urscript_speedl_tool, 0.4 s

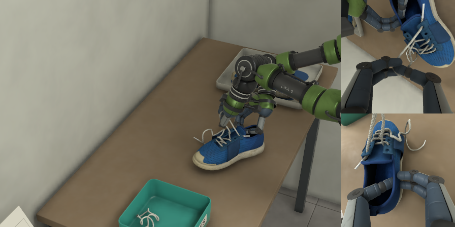R 221 1158 1479, -58 75 -33, -48 1 87, 1, tips 0 -11 128, 12 7 130, -12 8 131. L 153 1059 1446, -22 80 56, -29 49 -82, 0, tips 0 0 127, 12 -1 129, -12 -4 130. Base. Camera 1213, -1 59 81, 100 1 0

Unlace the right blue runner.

speedl(in_tool([0.000, 0.000, 0.000, 0.00, 0.00, 0.00]), a=5) # right
rq_move(255) # right
set_thumb([0.000, 0.000, 0.000]) # right
set_index([0.000, 0.000, 0.000]) # right
set_middle([0.000, 0.000, 0.000]) # right
speedl(in_tool([0.009, -0.001, 0.000, 0.00, 0.00, 0.00]), a=5) # left
rq_move(202) # left
set_thumb([0.000, 0.092, 0.029]) # left
set_index([0.000, -0.089, 0.020]) # left
set_middle([0.000, -0.071, 0.019]) # left
set_base([0.000, 0.000, 0.000])
